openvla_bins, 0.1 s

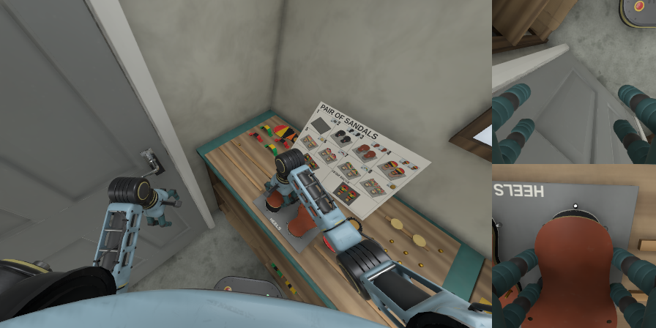R 132 127 704, 0 61 79, -66 -59 46, 58, tips 18 -37 131, 19 38 131, -19 41 131, -19 -40 131. L -280 164 632, 2 45 89, -11 89 -44, 76, tips 18 47 131, 19 -46 131, -19 -46 131, -19 47 131. Base. Head 6 53. Camera 1566, 0 -60 -80

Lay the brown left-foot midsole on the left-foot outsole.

128 128 128 128 128 128 100 128 128 128 128 128 128 128 128 128 128 128 128 128 128 128 128 128 128 174 128 128 128 128 128 128 128 128 128 128 128 128 128 128 128 128 128
